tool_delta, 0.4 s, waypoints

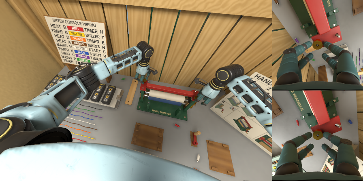R 379 532 287, 0 100 0, 61 0 79, 27, tips 18 -22 130, 19 22 131, -19 19 130, -19 -19 130. L 43 531 440, 0 100 0, -61 0 -79, 29, tips 18 23 131, 19 -22 131, -19 -20 131, -19 20 131. Base. Camera 1550, 0 84 55, 100 0 0

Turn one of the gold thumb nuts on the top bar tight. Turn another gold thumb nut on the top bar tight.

R505514500500500404482t500503500i500494499m500496499r500504499 L505514501500500404479t500495499i500506499m500504499r500496499 B500500500
